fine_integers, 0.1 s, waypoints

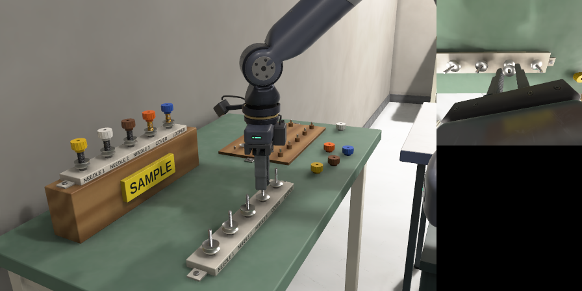R 447 255 60, 0 0 -100, 29 -96 0, 27. Base. Camera 123 930 410, 50 -80 -35, -86 -51 -5
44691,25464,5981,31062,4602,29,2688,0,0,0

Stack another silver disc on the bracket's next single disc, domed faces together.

44691,25473,3803,31060,4364,-31,1789,-7,0,1
